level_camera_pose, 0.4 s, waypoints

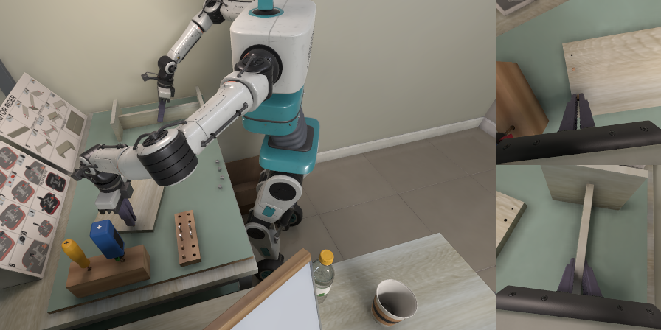R -442 735 1110, -34 94 -9, -27 0 96, 16. L -392 715 512, 0 100 0, -1 0 100, 6. Base. Camera 1534, -3 69 72, 100 4 0
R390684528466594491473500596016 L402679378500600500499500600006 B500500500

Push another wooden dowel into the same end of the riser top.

R389684528466594490473501596000 L402680378500600500499500600000
